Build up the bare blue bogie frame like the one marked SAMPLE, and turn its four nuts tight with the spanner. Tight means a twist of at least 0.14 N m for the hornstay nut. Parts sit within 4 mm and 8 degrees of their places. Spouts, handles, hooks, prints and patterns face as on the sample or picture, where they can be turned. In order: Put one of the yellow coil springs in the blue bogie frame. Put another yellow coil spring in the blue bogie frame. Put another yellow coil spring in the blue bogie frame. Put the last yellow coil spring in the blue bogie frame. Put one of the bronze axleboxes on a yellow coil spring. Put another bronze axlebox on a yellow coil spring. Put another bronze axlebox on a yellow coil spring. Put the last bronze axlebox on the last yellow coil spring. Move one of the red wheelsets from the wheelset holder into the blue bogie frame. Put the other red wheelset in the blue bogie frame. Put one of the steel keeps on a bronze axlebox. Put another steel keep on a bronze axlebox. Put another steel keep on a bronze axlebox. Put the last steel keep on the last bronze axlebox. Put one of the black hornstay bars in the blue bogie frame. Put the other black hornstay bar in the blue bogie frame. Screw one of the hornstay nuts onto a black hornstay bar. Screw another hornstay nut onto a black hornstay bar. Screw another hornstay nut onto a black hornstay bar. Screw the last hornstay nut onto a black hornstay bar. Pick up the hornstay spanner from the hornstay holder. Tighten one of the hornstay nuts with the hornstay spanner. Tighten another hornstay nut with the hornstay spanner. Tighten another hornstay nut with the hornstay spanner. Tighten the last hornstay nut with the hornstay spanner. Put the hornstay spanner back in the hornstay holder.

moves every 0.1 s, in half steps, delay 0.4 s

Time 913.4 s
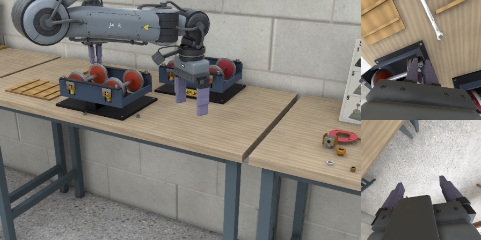C522 R507604528500600500551500414094e430537482 L415624706499600500576500565018e381488694

L500500500500406500500
L500500500500482500500
L498500501500564500500
L500500500500604500500
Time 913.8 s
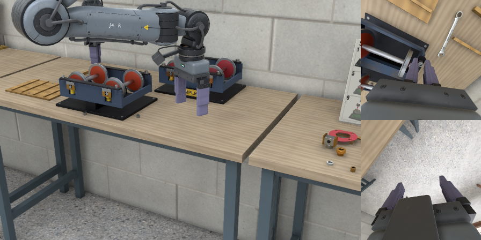C522 R507604528500600500551500414094e430537482 L415624705500600500503500600018e381488694

L498500501500610500500
L499500503500610500500
L499500503500610500500
L499502503500610500500
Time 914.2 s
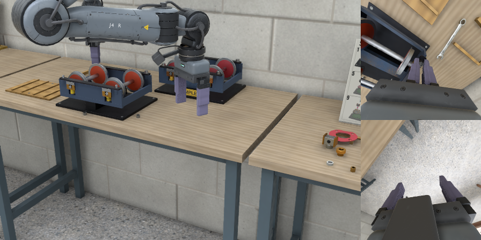C522 R507604528500600500551500414094e430537482 L415624705500600500529500596012e381488694

L499502503500612500500
L501502502500612500500
L501502502502610499500
L502502504502610499500
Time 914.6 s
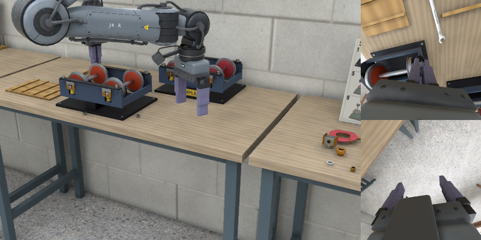C522 R507604528500600500551500414094e430537482 L415624705500600500590501543012e381488694

L502502504500610500500
L502502504500610500500
L502502504502610499500
L502502504501610497500
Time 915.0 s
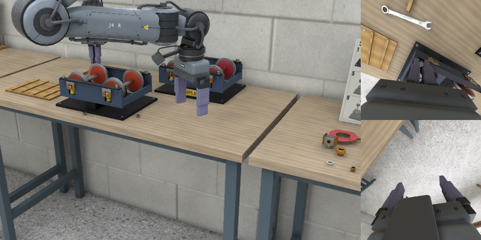C522 R507604528500600500551500414094e430537482 L415624705499600500592500461012e381488694

L503502501499610498500
L503502501500610500500
L503502501500610500500e507496505
L503502501499610498500
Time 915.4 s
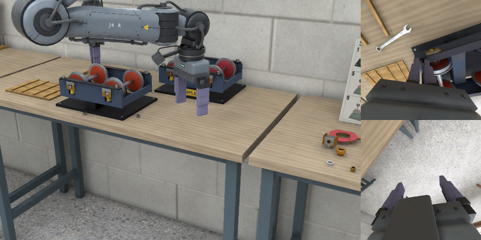C522 R507604528500600500551500414094e430537482 L415624705500600500533500406012e381488694

L503502501499612498510
L503502501502568499506
L503500501502522499500
hold
